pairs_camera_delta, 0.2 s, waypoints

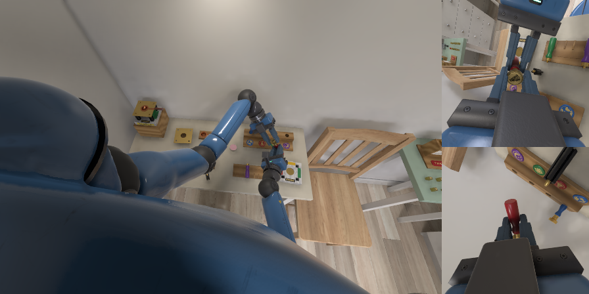R 258 8 809, 36 -66 66, -72 25 65, 19. L 233 -29 795, 57 75 34, -74 29 60, 29. Base. Camera 1644, 0 -47 -88

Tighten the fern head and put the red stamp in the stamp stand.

R: position x=-1 y=+0 z=+0 rotation rx=-0.1 ry=-0.4 rz=-0.4 grip=+20 | L: position x=+0 y=+0 z=+0 rotation rx=+4.0 ry=+5.4 rz=+2.8 grip=-5
